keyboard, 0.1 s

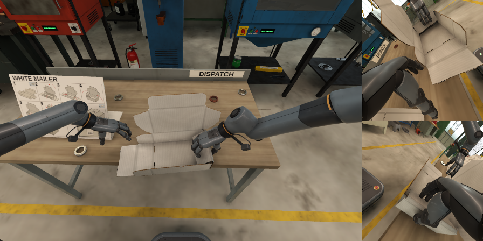R 105 606 329, -1 100 1, -100 -1 -9, 44, tips 17 18 123, 26 77 124, 6 79 124, -15 75 121. L -300 613 400, 0 100 -1, -96 0 -30, 96, tips 17 13 122, 29 -106 123, 6 -107 124, -18 -107 121. Base. Head 0 50. Camera 1465, 0 77 64, 100 0 0

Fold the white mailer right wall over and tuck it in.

R> a1 f2 l1 x8 middle 0 -2 0
